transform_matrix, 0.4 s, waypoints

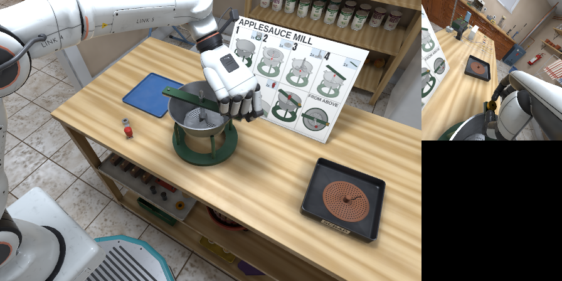R 650 -193 181, -2 -4 -100, -22 -97 4, 16, tips 24 40 154, 25 91 156, 9 64 89, -14 61 80, -32 59 73. Base. Camera 212 -464 729, 46 40 -79, 62 -79 -3
matrix: 0.975 -0.219 -0.019 0.650 -0.220 -0.975 -0.039 -0.193 -0.010 0.042 -0.999 0.181; gripper: 0.016; thumb: 0.024 0.040 0.154; index: 0.025 0.091 0.156; middle: 0.009 0.064 0.089; ring: -0.014 0.061 0.080; little: -0.032 0.059 0.073
base: 0.000 0.000 0.000

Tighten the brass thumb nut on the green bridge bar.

matrix: 0.889 0.458 0.017 0.652 0.458 -0.888 -0.038 -0.195 -0.003 0.041 -0.999 0.182; gripper: 0.015; thumb: 0.024 0.041 0.155; index: 0.025 0.092 0.156; middle: 0.009 0.062 0.104; ring: -0.014 0.058 0.087; little: -0.031 0.057 0.080
